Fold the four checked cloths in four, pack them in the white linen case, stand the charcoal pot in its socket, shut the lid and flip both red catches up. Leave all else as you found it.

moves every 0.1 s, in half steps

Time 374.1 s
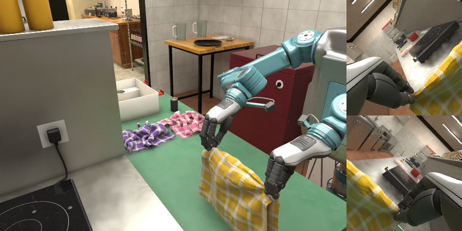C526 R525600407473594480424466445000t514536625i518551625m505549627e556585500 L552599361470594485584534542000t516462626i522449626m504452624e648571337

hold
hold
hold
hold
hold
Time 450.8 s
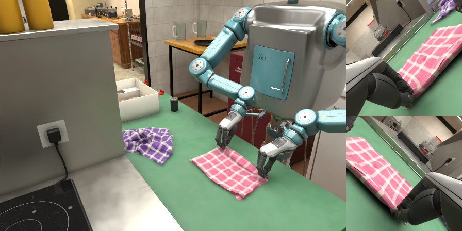C526 R547644476481597484424476440000t513537625i517549625m505549625e531590556 L573644433478597490589524540000t515462625i521449626m505450625e663576411

L500500500
hold
Rt504521492i502488495m500497498 Lt502480492i499512495m500503497
R501502502503502500500t503504497i503502500m499510501 L503502500500500497500t501496497i501497500m499491500
R501502502504502499500t502484499i503522501m499522501 L503502500502500496500t501516499i501479500m499478501
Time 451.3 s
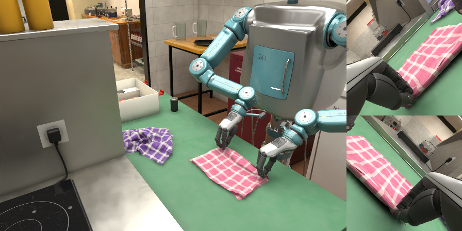C526 R547644476481597486423477440000t514537624i519551625m504554625e531590556 L573644433479597490589523540001t515461624i521447626m504444625e663576411

Rt502478499i502527500m500526501 Lt501524500i500475500m500476501
R500500500t501478500i501525500m500518500 Li500478499m500482500
Rt500489500i501512499m500510499
Rm500504500 Lt500504500
hold
hold
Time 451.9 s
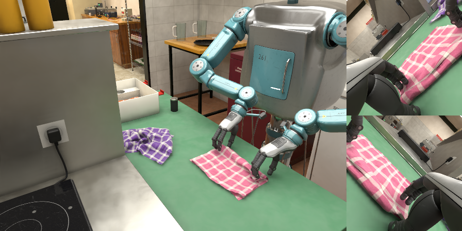C526 R547644476482597487423477440048t515515624i521578625m504578626e531590556 L573644433479597491589522540048t515485625i521422625m504422625e663576411

hold
hold
R498468501502492496500 L499468498500506497500
R496438501504484492500 L496438495502514493500
R494430499505480493500e457454511 L494432492503520490500
R494442499506476495500e461454508 L492444493503522490500
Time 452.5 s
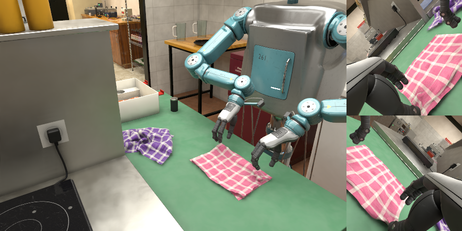C526 R547633477487598488430482431048t515515624i521578625m504578626e526584557 L573633433484598494594517530048t515485625i521422625m504422625e664569407

R494450499506474495500e463456511 L490450490501526492500
R491456502506472495500 L487454487501528494500
R491456502506472498500 L484456487501528494500
R493458501506472498500 L482460484499528493500
R493462501506472498500 L478462482499528493500
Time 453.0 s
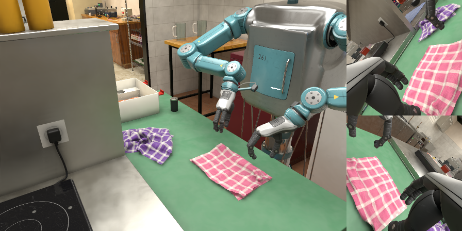C526 R545621477493599491449488415048t515515624i521578625m504578626e517573561 L569622429489599497599511506048t515485625i521422625m504422625e663558403

R488464501506472498500 L475464479501528494500
R490466503505472496500 L471466477501528494500
R490468503506472495500 L470468475499528493500
R488472501508470497500e480452513 L466472473499530493500
R488476501506470498500e483454514 L464476470499530493500
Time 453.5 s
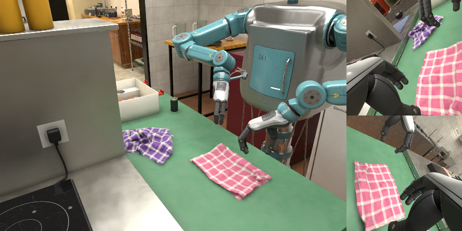C526 R543613478497600495474495404048t515515624i521578625m504578626e511562565 L561613422494600499598505480048t515485625i521422625m504422625e657554401

R487482503506472498500e485460517 L462480469501528494500
R487484503505472496500 L460484468501528494500
R487488503505472496500 L456488466498530494500
R487492503506474498500 L456492466498528494500
R492498503504484499500 L473496478500518497500
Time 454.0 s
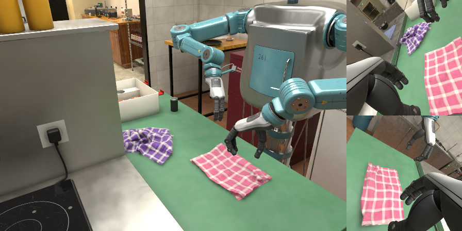C526 R540610479500600500498500400048t515515624i521578625m504578626e509553569 L550610414500600500590500456048t515485625i521422625m504422625e643554400

R497500502
L500500500
hold
hold
R499506498e501516502 L500506500
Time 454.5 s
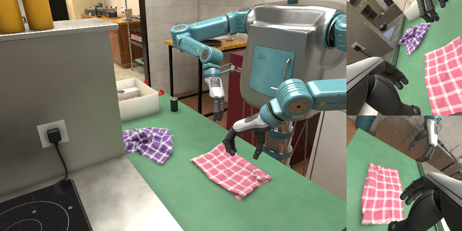C526 R539610479500600500499500400048t515515624i521578625m504578626e509552569 L550610413500600500589501455048t515485625i521422625m504422625e642555400

R502518499e505556506 L500520500e501536502
R500536500e508594507 L500538500e501570504
R498550501e511610507 L500550500e499586506
R499554498e511606504 L499552498e499584506
R502548499e511598501 L500548500e499578506
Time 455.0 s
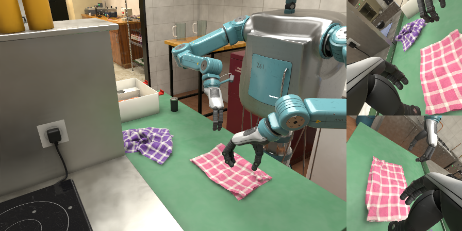C526 R539621479500600500499500400048t515515624i521578625m504578626e511574570 L550621413500600500589501455048t515485625i521422625m504422625e642571401

R503538500e510590500 L501538502e498570504
R500520500e510574497 L502520499e498556504
Re509544498 Le498532504
L500498500
R501500502
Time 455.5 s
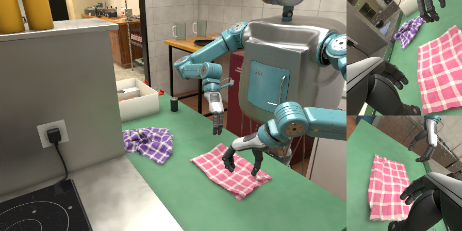C526 R540624479500600500499500400048t515515624i521578625m504578626e513590570 L550624413499600500589501455048t515485625i521422625m504422625e642583402

hold
hold
R514506482500490500500 L488508520500508500500
R526512465500478500500 L477512539499518498500
R529516456500474500500 L472518545499522498500
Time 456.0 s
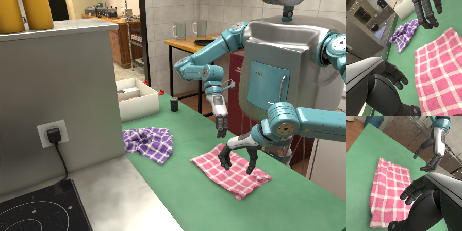C526 R543626474500600500509500400048t515515624i521578625m504578626e514590566 L547626418500600500585500448048t515485625i521422625m504422625e638585403

R531518458500474500500 L472520545500522500500
R531518458500474500500 L475520543500522500500
R529520459500474500500 L475520540500522500500
R526522459499476498500 L479524537500520500500
R526522459499476498500 L479524537500520500500
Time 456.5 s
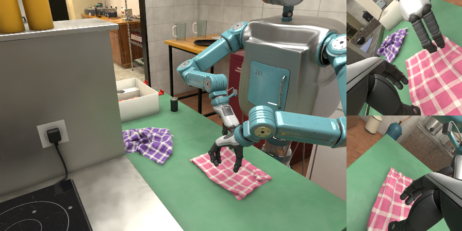C526 R551632463501600500531500405048t515515624i521578625m504578626e517591554 L541632429500600500574500432048t515485625i521422625m504422625e628589407

R528522458498474501500 L479526535500520500500
R527524456498476501500 L479526535500520500500
R523526459500476500500 L482530529500518500500
R520530467500478500500 L486534524500518500500
R512540480500486500500 L493540513
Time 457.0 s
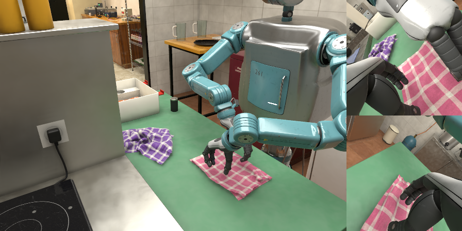C526 R557639453500600500551500414048t515515624i521578625m504578626e523591542 L536640437501600500561500421048t515485625i521422625m504422625e619593411

R505546493 L498540504
R500532500 L500526500
L500510500
hold
hold
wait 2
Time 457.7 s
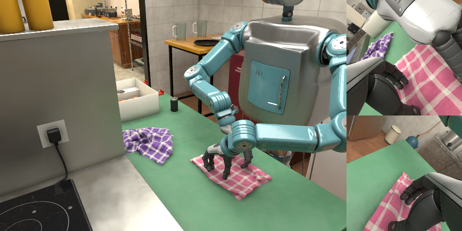C526 R557644453500600500552500414048t515515624i521578625m504578626e525594541 L536645437500600500561500421048t515485625i521422625m504422625e618595413

R500504500 L500504500
R500506500 L500506500
R501506502 L500506500500502500500
R501506502 L500504500
R500506500 L500506500
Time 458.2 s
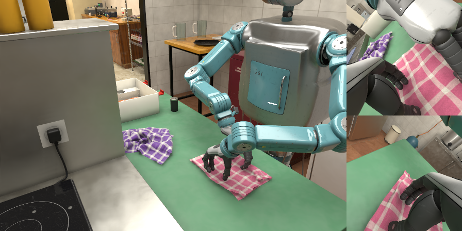C526 R557646453500600500552500414048t515515624i521578625m504578626e525594542 L536646437500600500560500420048t515485625i521422625m504422625e618595413

R500506500 L500506500
R500506500 L500508500
R500506500
R500506500 Lm500499501
Rm500501500 Lt500499500
Lt500498499i500500501m501498501
Rt500501500
Lm500499501
Rt500506500i500495500m500496500 Lt500495500i500505500m500504501
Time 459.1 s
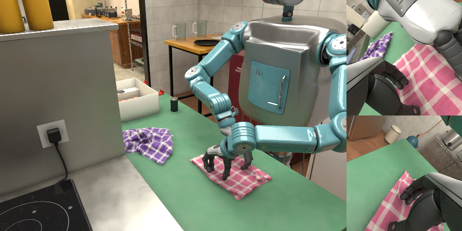C526 R557646453500600500552500414049t515515624i521578625m504578625e525595541 L535646437500600500560500420046t515484624i521422626m504423625e618595414

Li500506499
Rm500495500 Li500506499m500505500
Rt500504500i500496500m500496500 L503506498t500497500i500505500m500505500
Rt500504500i500496500m500496500 Lt500497500m500505500
Rt500504500i500496500m500496500 Lt500496500i500504500m500504500
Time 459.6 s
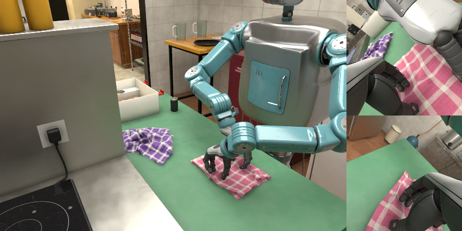C526 R557646453500600500552500414038t515519624i521572625m504571625e525595541 L536646437500600500560500420034t515479624i521430625m504430625e618595414

Rt500505500i500496500m500496500 L502508499i500505500m500504500
Rt500505500i500496500m500496500 Lt500496500i500505500m500504500
Rt500505500i500496500m500496500 Lt500496500i500505500m500504500
Rt500505500i500496500m500496500 Lt500496500i500505500m500504500
Rt500505500i500496500m500496500 Lt500496500i500505500m500504501
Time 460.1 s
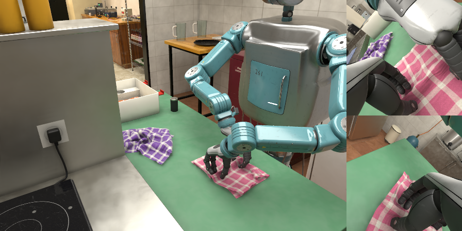C526 R557646453500600500552500414027t515524625i521566625m504565625e525594541 L535646437500600500560500420023t515474624i521436625m504436625e618595414

Rt501506500i500496500m500496500 L503506498t500496500i500505500m500504501
Rt501506500i500496500m500496500 Lt500496500i500505500m500504500
Rt500506499i500496500m500496500 Lt500495500i500505500m500505500
Rt500506499i500496500m500495500 Lt500495500i500505500m500505500
Rt500505500i500496500m500495500 L500508497t500495500i500506500m500504500
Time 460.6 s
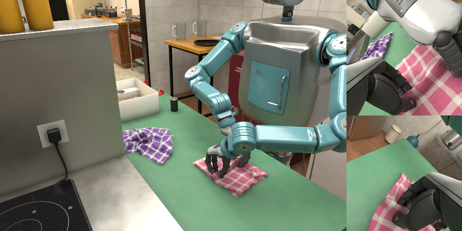C526 R557646453500600500552500414014t515531624i521560625m504559625e525595541 L536646437500600500560500420011t516469625i521443626m504443625e618595414

Ri500496500m500495500 Lt500494500i500507500m500505500
Rt500504500i500496500m500495500 Lt499494499m500505500
R498508501t500505500i500496500m500495500 L503508498t499493499i500502499m500505500
Rt500505500i500495500m500495500 Lt499497499m500506500
Rt500505500i500495500m500495500 L502506499m500506500
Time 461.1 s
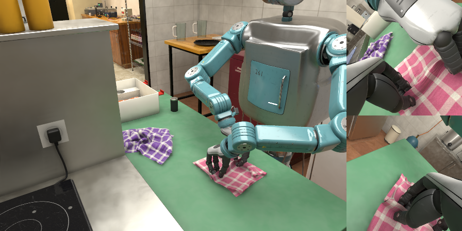C526 R557646453500600500552500414003t515535625i521554626m504552626e525595541 L536646437500600500560500420004t515467625i522446626m504449626e618595414

R498508501t500502500i500495500m500494500 Lt501492498i499507498m500501499
R498508501i500494498m500498499 L500508497t501484495i499512496m500502497
R498508501t501510497i499494498m501496498 Lt502477492i498515494m500504496
Rt502519494i499491496m501494496 Li498514494
Rt503526491i498488495m501491496 L500506500t502479492
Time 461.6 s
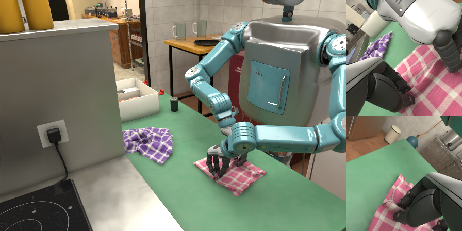C526 R557646452500600500552500414000t514534625i522549625m504551626e525595541 L536646437500600500560500420000t515464624i520449625m504451624e618595414

R500506503
hold
Ri499487494
R498508501i500487494 Lm501505498
Rm501490495
Rt503526490i496490495
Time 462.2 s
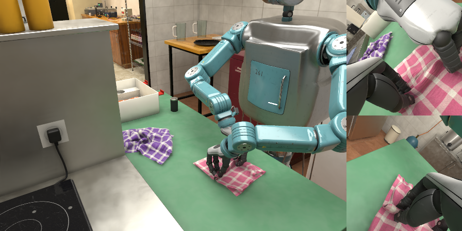C526 R557646452500600500552500414000t512534625i519548625m504551626e525594541 L536646437500600500560500420000t515463624i520449625m505451625e618595414

Ri499488495
hold
Li500514494
hold
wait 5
R498484501 L500482500
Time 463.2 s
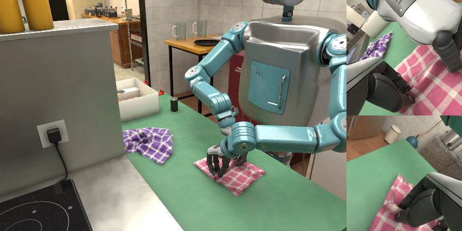C526 R557646452500600500552500414000t512535625i517549625m504551626e525595541 L536646437500600500560500420000t516463624i521449625m505451625e618595414

R498460501 L499456498
R496442498500502500500 L497440500
R495440497 L497440500500502500500
R495442497500502500500 L494442499
R493442495 L493442501
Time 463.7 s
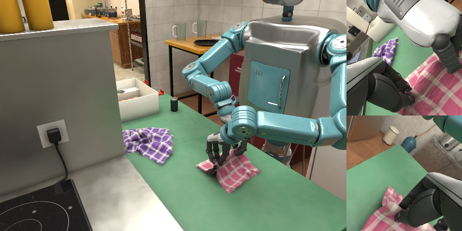C526 R556633452500600500551500414000t511535625i517549625m504551627e522589540 L535632437500600500560500420000t516463624i521449625m505451624e617591411

R489442496500502500500 L490442500
R488442494500504500500 L486442498
R482444494 L482444499
R481444495500502500500 L478444497
R478446495 L475446497
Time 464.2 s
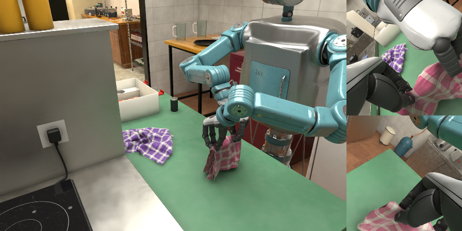C526 R552617451500600500549500413000t511535625i517549625m504551627e519582538 L531617436500600500560500420000t516463624i521449625m505451624e611584410

R477450493500502500500 L473450498
R472454494 L470454498
R468456495500502500500 L466456496
R462458494500504500500 L461458495
R457460493 L458460495500498500500
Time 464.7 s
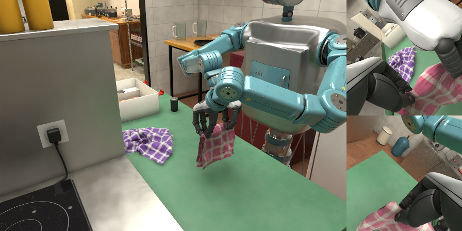C526 R545605449500600500547500412000t511535625i517549625m504551627e517575537 L523605436500600500560500420000t516463624i521449625m505451624e601577412

R452462494 L454462493
R452468494 L454468493
R469480496 L469480496
hold
hold
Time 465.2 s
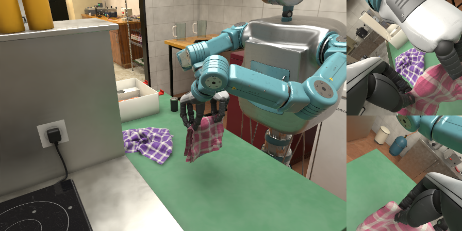C526 R535598448500600500546500411000t511535625i517549625m504551627e516570536 L514598435501600500560500420000t516463624i521449625m505451624e593570417

R502500499501502502500
hold
R500500500500500500500
hold
hold
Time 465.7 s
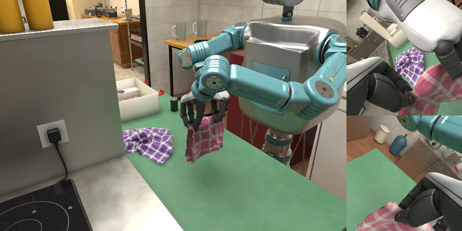C526 R536598448500600500546500411000t511535625i517549625m504551627e516570536 L514598434500600500560500420000t516463624i521449625m505451624e593570417

hold
hold
hold
hold
B500495500
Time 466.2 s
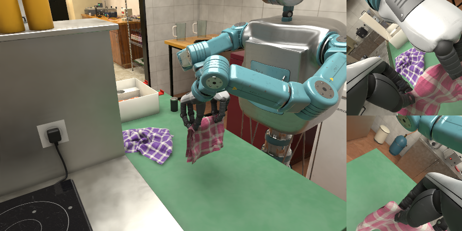C526 R536598448500600500546500411000t511535625i517549625m504551627e516570536 L514598434500600500560500420000t516463624i521449625m505451624e593570417

B500487500
B500479500
B500471500
B500464500
B500457500
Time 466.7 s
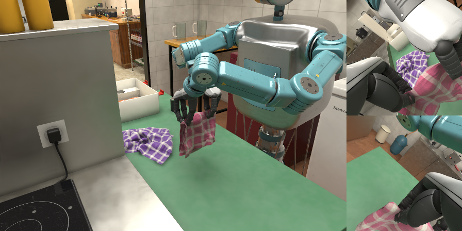C526 R529598459500600500546500411000t511535625i517549625m504551627e510570547 L507598445500600500560500420000t516463624i521449625m505451624e586570428

B500451500
B500446500
B500441500
B500437500
B500434500
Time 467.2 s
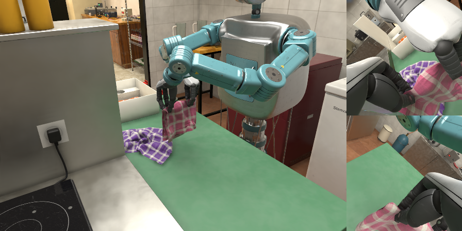C526 R513598485500600500546500411000t511535625i517549625m504551627e494570574 L491598472500600500560500420000t516463624i521449625m505451624e570570454

B500432500
B500431500
B500432500
B499433500
B499434500
